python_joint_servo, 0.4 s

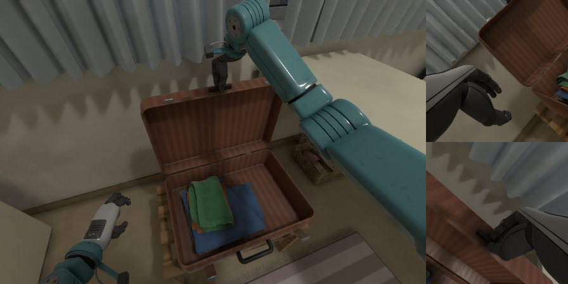R joints 89 15 -36 69 32 -91 22, 739 -169 869, -3 0 -100, 100 8 -3, 3, tips 16 40 122, 22 58 125, 4 59 124. L joints 20 51 -49 130 -31 -52 73, 492 178 652, 49 -9 -87, -85 17 -50, 42, tips 15 -18 124, 21 -75 126, 4 -75 126. Torso joints 115. Base. Head -14 47. Camera 239 -19 1163, 66 -16 -73, -24 -97 0
right.servo_j([1.558, 0.253, -0.622, 1.200, 0.565, -1.591, 0.387])
right.gripper.move(0.003)
right.move_thumb(0.016, 0.040, 0.122)
right.move_index(0.022, 0.058, 0.125)
right.move_middle(0.004, 0.059, 0.124)
left.servo_j([0.347, 0.887, -0.858, 2.272, -0.537, -0.908, 1.279])
left.gripper.move(0.042)
left.move_thumb(0.015, -0.018, 0.124)
left.move_index(0.021, -0.075, 0.126)
left.move_middle(0.004, -0.075, 0.126)
torso.move(0.115)
base.move(0.000, 0.000, 0.000)
head.move(-0.244, 0.819)

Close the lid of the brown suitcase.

right.servo_j([1.474, 0.336, -0.632, 1.439, 0.566, -1.627, 0.476])
right.gripper.move(0.000)
right.move_thumb(0.017, 0.053, 0.117)
right.move_index(0.021, 0.045, 0.120)
right.move_middle(0.004, 0.053, 0.122)
left.servo_j([0.347, 0.888, -0.858, 2.275, -0.538, -0.909, 1.279])
left.move_thumb(0.015, -0.019, 0.124)
left.move_middle(0.004, -0.076, 0.126)
head.move(-0.244, 0.820)
